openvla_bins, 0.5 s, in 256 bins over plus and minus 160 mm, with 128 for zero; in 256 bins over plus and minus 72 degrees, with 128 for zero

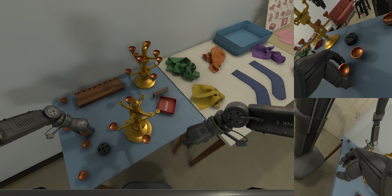R 181 181 542, 0 58 82, -97 21 -15, 20, tips 13 23 105, 20 56 105, 5 56 106, -8 34 55, -18 33 50. L -327 185 734, 0 58 82, -100 2 -1, 55, tips 13 -6 105, 20 -73 106, 5 -73 106, -8 -33 56, -18 -32 50. Base. Head 0 54. Camera 728, 0 -58 -81

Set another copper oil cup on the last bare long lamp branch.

128 128 128 128 128 128 66 128 128 128 128 128 128 128 128 128 128 128 128 128 128 128 128 128 128 128 128 128 128 128 122 128 128 134 128 128 136 128 128 128 128 128 128 128 128 128 128 128 128
